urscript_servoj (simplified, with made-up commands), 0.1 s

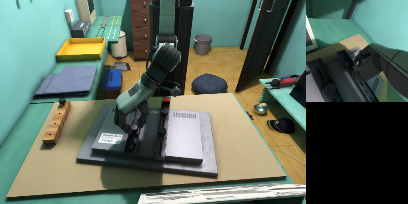R joints -8 23 90 -34 -96 58, 676 -22 107, -1 0 -100, 52 -86 0, 23, tips 18 35 149, 31 77 150, 8 77 149, -14 52 67. Torso joints 684. Base. Camera 1128 142 595, -76 -16 -62, -20 98 -1
servoj([-0.1403, 0.4004, 1.5725, -0.5875, -1.6717, 1.0134])
rq_move(205)
set_thumb([0.018, 0.035, 0.149])
set_index([0.031, 0.077, 0.150])
set_middle([0.008, 0.077, 0.149])
set_ring([-0.014, 0.052, 0.067])
set_torso([0.684])
set_base([0.000, 0.000, 0.0000])

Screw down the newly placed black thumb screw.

servoj([-0.0866, 0.3230, 1.6859, -0.4428, -1.5214, 0.6913])
rq_move(193)
set_thumb([0.018, 0.032, 0.149])
set_index([0.031, 0.079, 0.150])
set_middle([0.008, 0.079, 0.149])
set_base([0.000, 0.000, -0.0003])
